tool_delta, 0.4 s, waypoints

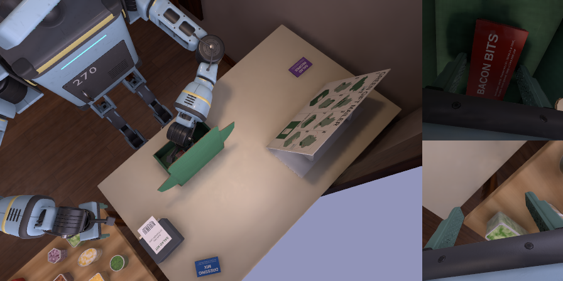R -461 906 8, -1 100 0, 21 0 -98, 90. L -181 1018 293, -1 100 -1, -68 0 73, 72. Base. Camera 1049, -8 95 31, 100 9 0

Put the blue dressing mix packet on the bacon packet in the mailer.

R483520499500500500500 L496502443500500500499 B500500500
